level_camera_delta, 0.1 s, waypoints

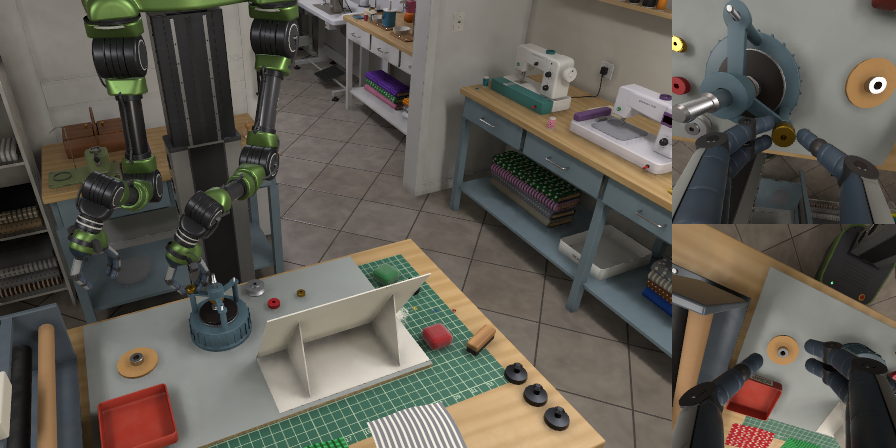R -596 886 1096, 0 100 1, 60 -1 80, 45, tips 0 -32 145, 12 30 146, -12 30 146. L -394 968 1163, 1 100 0, -88 1 -47, 25, tips 0 23 145, 12 -19 146, -12 -20 146. Base. Camera 1971, 0 55 83, 100 0 0

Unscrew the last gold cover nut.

R500500500500500500501t500500500i500500500m500500500 L499500501500567501502t500499500i500500500m500501500 B500500500
